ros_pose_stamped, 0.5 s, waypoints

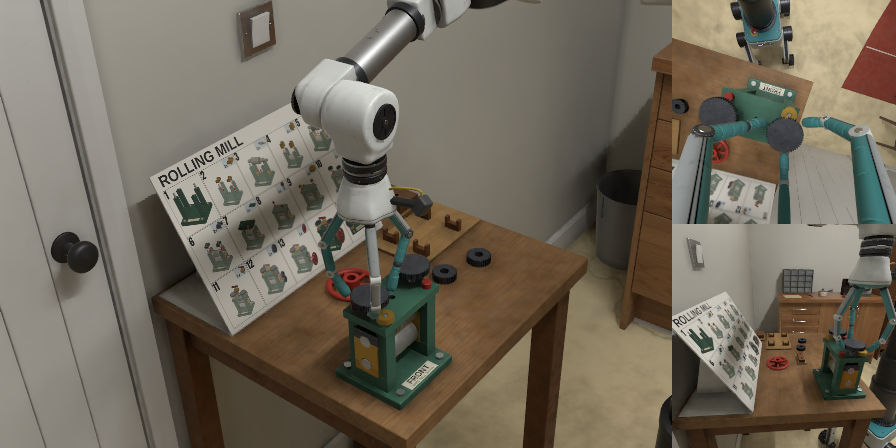R 504 89 181, 0 -1 -100, 59 81 0, 63, tips 0 -38 200, 33 19 200, -32 19 200. Base. Camera 198 1083 972, 28 -79 -54, -95 -30 -6
pose: {position: {x: 0.5036, y: 0.0886, z: 0.1814}, orientation: {x: 0.312, y: 0.950, z: -0.002, w: 0.003}}
gripper: {position: 0.0626}
thumb: {thumb_x: 0.0000, thumb_y: -0.0379, thumb_z: 0.1995}
index: {index_x: 0.0327, index_y: 0.0189, index_z: 0.1995}
middle: {middle_x: -0.0323, middle_y: 0.0189, middle_z: 0.1998}
base: {forward: 0.0000, left: 0.0000, turn_left: 0.000}

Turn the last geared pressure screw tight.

pose: {position: {x: 0.5032, y: 0.0892, z: 0.1807}, orientation: {x: 0.312, y: 0.950, z: -0.002, w: 0.003}}
gripper: {position: 0.0377}
thumb: {thumb_x: 0.0000, thumb_y: -0.0298, thumb_z: 0.1981}
index: {index_x: 0.0233, index_y: 0.0139, index_z: 0.1976}
middle: {middle_x: -0.0231, middle_y: 0.0131, middle_z: 0.1979}
base: {forward: -0.0001, left: 0.0001, turn_left: 0.000}
